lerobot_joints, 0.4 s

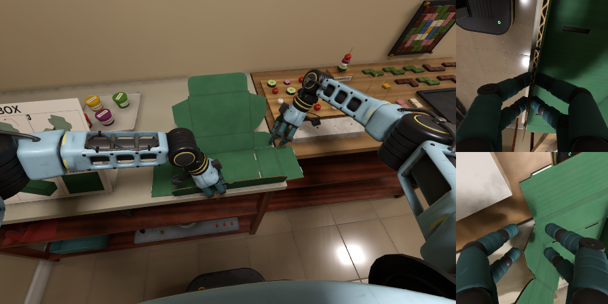R joints 69 37 -80 50 -77 80 29, 562 -251 48, -11 39 -91, -92 31 25, 32, tips 18 -24 131, 19 24 131, -19 24 131, -19 -24 131. L joints 81 27 -107 105 80 -54 -94, 394 -13 45, -1 -32 -95, 99 12 -5, 0, tips 18 9 128, 19 -4 129, -19 -10 128, -19 3 129. Torso joints 775. Base. Head -7 55. Camera 125 -11 605, 57 -7 -82, -13 -99 0
{"right_j1.pos": 68.9, "right_j2.pos": 36.6, "right_j3.pos": -79.8, "right_j4.pos": 49.9, "right_j5.pos": -76.7, "right_j6.pos": 79.5, "right_j7.pos": 29.3, "right_grip.pos": 29, "right_thumb_x.pos": 18.3, "right_thumb_y.pos": -24.2, "right_thumb_z.pos": 131.3, "right_index_x.pos": 18.6, "right_index_y.pos": 24.2, "right_index_z.pos": 131.3, "right_middle_x.pos": -18.6, "right_middle_y.pos": 24.2, "right_middle_z.pos": 131.3, "right_ring_x.pos": -18.6, "right_ring_y.pos": -24.4, "right_ring_z.pos": 131.3, "left_j1.pos": 80.7, "left_j2.pos": 27.3, "left_j3.pos": -106.6, "left_j4.pos": 104.9, "left_j5.pos": 80.2, "left_j6.pos": -54.0, "left_j7.pos": -93.6, "left_grip.pos": 0, "left_thumb_x.pos": 18.0, "left_thumb_y.pos": 8.9, "left_thumb_z.pos": 128.0, "left_index_x.pos": 18.6, "left_index_y.pos": -3.7, "left_index_z.pos": 129.0, "left_middle_x.pos": -18.6, "left_middle_y.pos": -9.6, "left_middle_z.pos": 128.1, "left_ring_x.pos": -18.6, "left_ring_y.pos": 3.2, "left_ring_z.pos": 129.3, "t1.pos": 774.7, "forward.pos": 0.0, "left.pos": 0.0, "turn_left.pos": 0.0, "pan.pos": -7.4, "tilt.pos": 54.5}

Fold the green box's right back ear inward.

{"right_j1.pos": 68.0, "right_j2.pos": 36.6, "right_j3.pos": -79.9, "right_j4.pos": 49.8, "right_j5.pos": -76.7, "right_j6.pos": 78.5, "right_j7.pos": 29.2, "right_grip.pos": 29, "right_thumb_x.pos": 18.3, "right_thumb_y.pos": -24.4, "right_thumb_z.pos": 131.4, "right_index_x.pos": 18.6, "right_index_y.pos": 24.0, "right_index_z.pos": 131.5, "right_middle_x.pos": -18.6, "right_middle_y.pos": 24.1, "right_middle_z.pos": 131.5, "right_ring_x.pos": -18.6, "right_ring_y.pos": -24.1, "right_ring_z.pos": 131.5, "left_j1.pos": 79.9, "left_j2.pos": 26.2, "left_j3.pos": -106.9, "left_j4.pos": 103.1, "left_j5.pos": 80.2, "left_j6.pos": -53.9, "left_j7.pos": -93.6, "left_grip.pos": 0, "left_thumb_x.pos": 19.0, "left_thumb_y.pos": -10.1, "left_thumb_z.pos": 117.0, "left_index_x.pos": 18.6, "left_index_y.pos": 24.4, "left_index_z.pos": 107.9, "left_middle_x.pos": -18.6, "left_middle_y.pos": 21.5, "left_middle_z.pos": 107.1, "left_ring_x.pos": -18.6, "left_ring_y.pos": -24.7, "left_ring_z.pos": 110.3, "t1.pos": 773.9, "forward.pos": 0.1, "left.pos": 0.0, "turn_left.pos": 0.0, "pan.pos": -7.4, "tilt.pos": 54.5}
